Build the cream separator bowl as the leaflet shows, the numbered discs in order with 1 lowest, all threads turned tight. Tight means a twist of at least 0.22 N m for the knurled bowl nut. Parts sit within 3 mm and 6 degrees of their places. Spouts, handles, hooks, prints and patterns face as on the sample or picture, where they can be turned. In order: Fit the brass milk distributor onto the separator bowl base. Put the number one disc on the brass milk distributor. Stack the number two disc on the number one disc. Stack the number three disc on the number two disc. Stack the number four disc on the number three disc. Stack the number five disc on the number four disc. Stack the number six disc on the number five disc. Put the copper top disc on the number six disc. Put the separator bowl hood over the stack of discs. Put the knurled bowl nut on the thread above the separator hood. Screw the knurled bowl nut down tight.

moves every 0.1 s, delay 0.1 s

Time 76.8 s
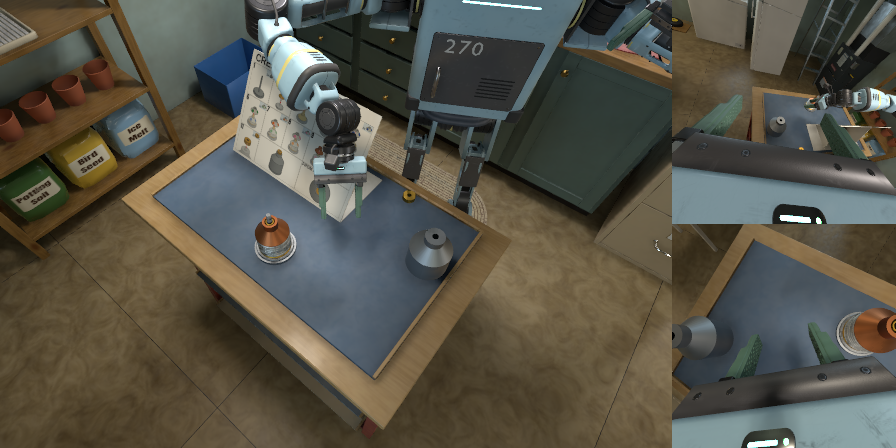C556 R504688380505582443400500492065e461624474 L618600389423539450441487580110e712636426

R556499490500485500500e520499471
R556499490500485500500e522499471
R556501491500485500500e524500471
R554498491499486499500e525499473
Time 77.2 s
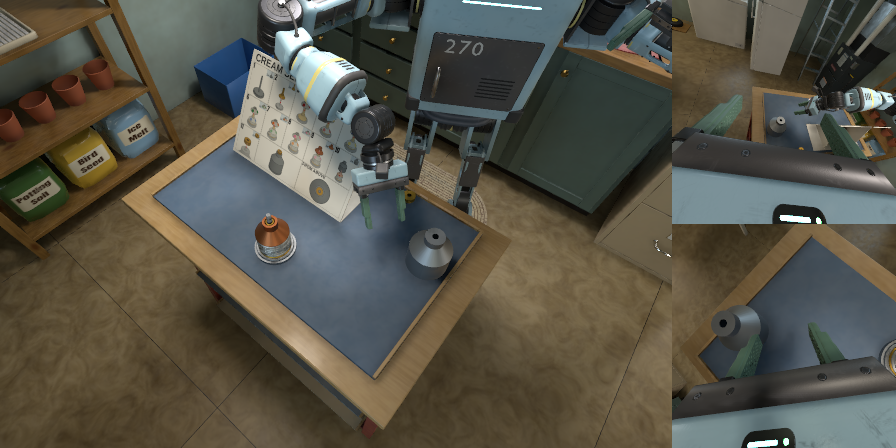C556 R529688376517582446405500470065e469623461 L618600389423539450441487580110e712636426

R551499492500486499500
R543500493500488500500
R531499495500492500500
R517500497500496500500
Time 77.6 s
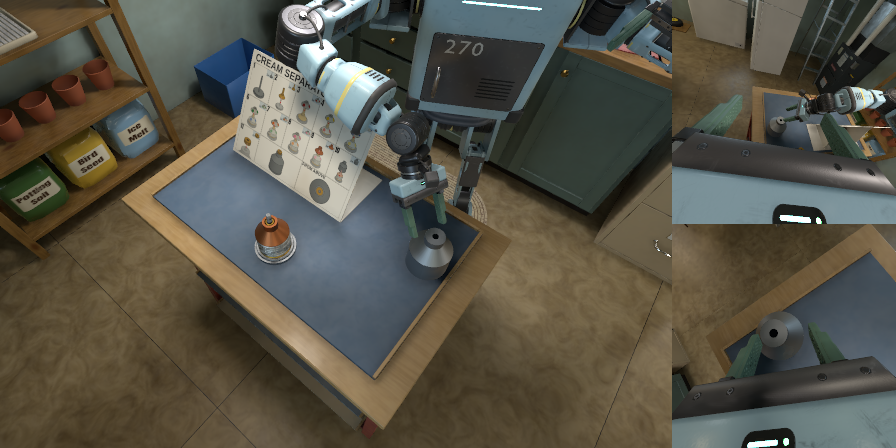C556 R551687372528582450413500451065e480623449 L618600389423539450441487580110e712635426

R506500499500498500500
hold
hold
hold
